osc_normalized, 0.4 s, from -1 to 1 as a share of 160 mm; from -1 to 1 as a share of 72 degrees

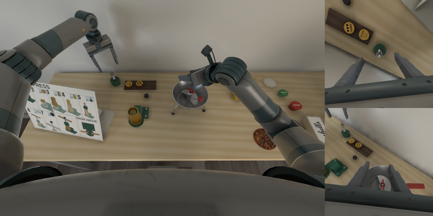R 586 -116 260, 61 36 -71, 50 -86 0, 58. L 752 325 166, 3 -2 -100, -59 80 -3, 96. Base. Head 0 60. Camera 124 0 750, 50 0 -87, 0 -100 0

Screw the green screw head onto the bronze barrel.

[0.003, 0.001, 0.001, 0.000, 0.002, -0.002, 0.09, 0.009, 0.005, -0.039, 0.008, 0.013, -0.040, -0.50, 0.000, 0.000, 0.000, 0.000, 0.000]
